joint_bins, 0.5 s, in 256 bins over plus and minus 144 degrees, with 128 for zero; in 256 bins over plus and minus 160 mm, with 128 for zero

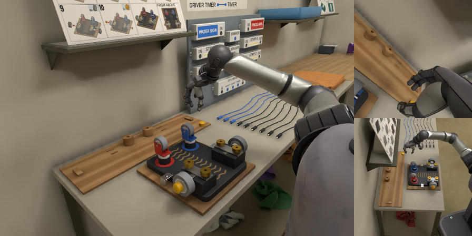R joints 147 100 55 108 -113 -84 36, 431 -451 129, 1 1 -100, 88 -47 0, 33, tips 13 17 104, 20 63 105, 6 62 105, -8 34 55. Torso joints 703. Base. Camera 154 268 426, 40 -82 -40, -91 -42 -5

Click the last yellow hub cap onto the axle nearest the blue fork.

124 123 123 113 127 138 131 108 128 128 128 128 128 128 128 128 128 128 128 128 128 128 128 128
